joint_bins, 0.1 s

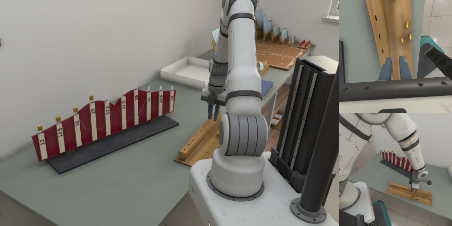R joints 105 35 112 1 32 -152, -65 -477 111, 1 0 -100, -72 69 -1, 15. Torso joints 532. Base. Camera 461 682 768, -25 -85 -46, -97 26 4

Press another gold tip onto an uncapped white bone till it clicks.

134 131 126 127 126 120 36 128 128 128 128
